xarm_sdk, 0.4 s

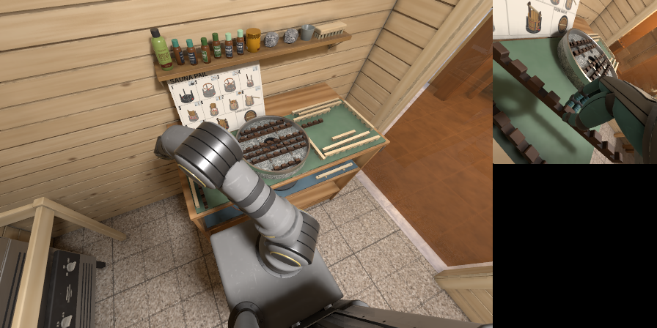R 451 119 93, 0 0 -100, 17 -99 0, 8, tips 13 28 104, 19 49 106, 5 49 105. Base. Head -22 56. Camera 5 134 721, 51 -21 -83, -37 -93 0
arm.set_servo_cartesian([451.1, 119.1, 92.7, -179.9, -0.1, 9.7])
arm.set_gripper_position(84)
arm.move_thumb(12.8, 28.3, 104.0)
arm.move_index(19.2, 48.8, 105.6)
arm.move_middle(5.2, 48.9, 104.8)
base.move(0.0, 0.0, 0.0)
head.move(-22.0, 56.3)

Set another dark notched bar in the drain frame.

arm.set_servo_cartesian([472.6, 9.9, 114.6, -166.1, -0.4, 36.7])
arm.set_gripper_position(0)
arm.move_thumb(14.7, 43.4, 98.5)
arm.move_index(18.6, 40.7, 102.2)
arm.move_middle(4.4, 42.0, 101.0)
base.move(0.0, 0.1, 0.0)
